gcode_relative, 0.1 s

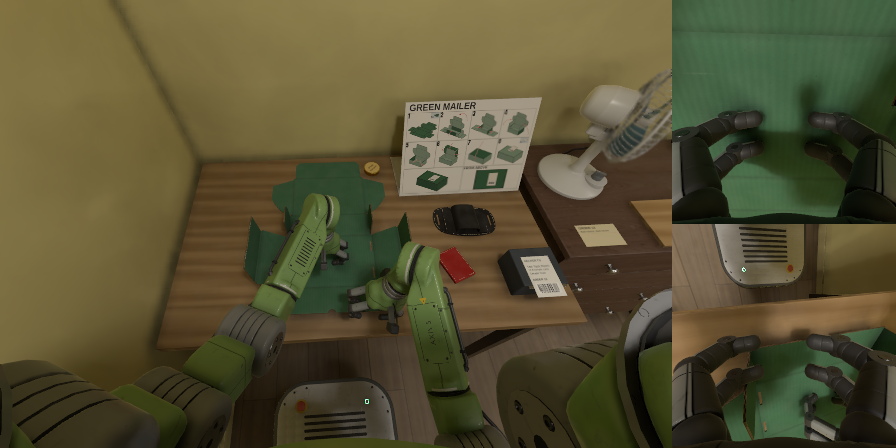R 318 -99 62, -2 29 -96, 4 96 29, 45, tips 18 -30 131, 18 30 131, -18 30 130, -18 -31 131. L 499 6 -1, 1 0 -100, 3 100 0, 44, tips 19 31 129, 18 -29 129, -18 -29 129, -18 31 129. Base. Camera 95 -4 804, 55 -3 -83, -6 -100 0

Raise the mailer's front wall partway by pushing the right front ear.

T1 G91 G1 X8.0 Y-0.2 Z6.0 A0.1 B0.6 C0.1 S45.2
T2 G91 G1 X0.0 Y0.0 Z0.0 A0.0 B0.0 C0.0 S47.1
T2 M100 (middle) 0.0 -1.3 1.3
